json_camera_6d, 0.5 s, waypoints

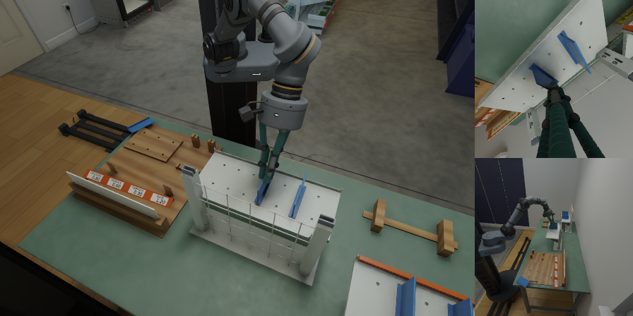R 72 43 668, -15 88 44, 91 30 -28, 8. Base. Camera 768, -3 -66 -75
{"arm": {"position": [0.072, 0.043, 0.668], "rotation": [0.382, -0.360, 0.851, 0.912, 0.298, -0.284], "gripper": 0.008}, "base": [0.000, 0.000, 0.000]}

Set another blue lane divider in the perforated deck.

{"arm": {"position": [0.073, 0.051, 0.675], "rotation": [0.389, -0.355, 0.850, 0.909, 0.298, -0.291], "gripper": 0.000}, "base": [0.000, -0.001, 0.001]}
